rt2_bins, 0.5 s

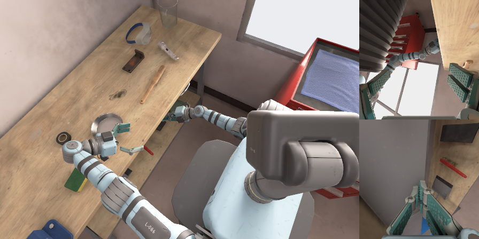R 500 -245 747, 81 33 -48, -51 0 -86, 0. L 454 -12 1004, -45 -76 -47, 89 -38 -23, 120. Camera 121 132 1741, 27 -36 -89, -85 -52 -4

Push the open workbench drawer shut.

0 92 128 133 127 131 128 170 128 128 128 128 128 128 0
